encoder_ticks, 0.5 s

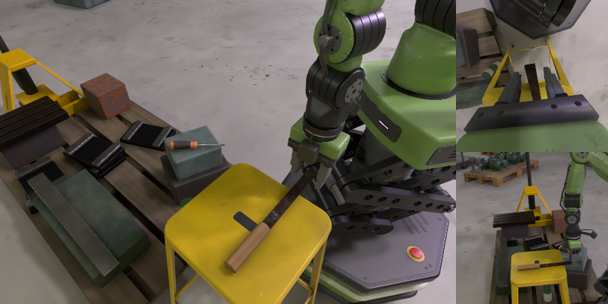R joints -12 48 17 132 12 1 -16, 293 117 604, 0 0 -100, -64 77 0, 47. Torso joints 11. Camera 515 466 1056, -11 -70 -71, -99 17 -2
1909,2590,2239,3555,2188,2062,1865,47,11

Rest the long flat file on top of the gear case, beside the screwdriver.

1906,2595,2238,3552,2190,2061,1866,7,11
